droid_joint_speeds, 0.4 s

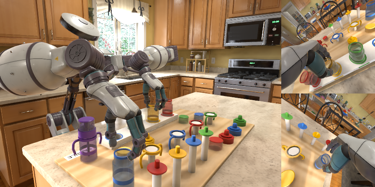R joints 116 55 -76 88 68 -70 34, 882 -362 139, 0 0 -100, 100 0 0, 60, tips 21 18 153, 34 99 155, 9 99 154. L joints 132 42 -98 126 60 -81 87, 658 51 117, 2 0 -100, -100 1 -2, 41, tips 21 -26 153, 34 -85 155, 9 -88 155. Torso joints 405. Base. Camera 1218 -667 373, -65 73 -21, 74 67 0

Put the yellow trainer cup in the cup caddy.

[-0.08, 0.01, -0.01, 0.02, -0.07, 0.06, 0.03, 0.60, 0.000, 0.007, 0.000, 0.000, -0.014, 0.000, 0.000, -0.014, 0.000, 0.00, 0.00, 0.00, 0.00, 0.00, 0.00, 0.00, 0.63, 0.000, 0.009, 0.000, 0.001, -0.009, 0.001, 0.000, -0.008, 0.000, 0.000, 0.000, 0.000, 0.000]
